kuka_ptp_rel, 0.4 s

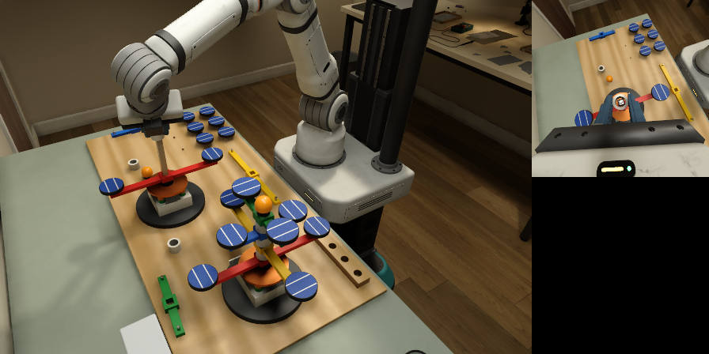R joints -21 23 82 -29 97 -52, 549 72 1067, -15 -57 -81, -97 26 0, 26. Torso joints 384. Camera 708 792 1508, -39 -67 -63, -87 50 0

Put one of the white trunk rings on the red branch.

PTP_REL {A1 -0.01, A2 1.65, A3 5.51, A4 0.21, A5 -6.29, A6 3.46}
GRIP(0.0)
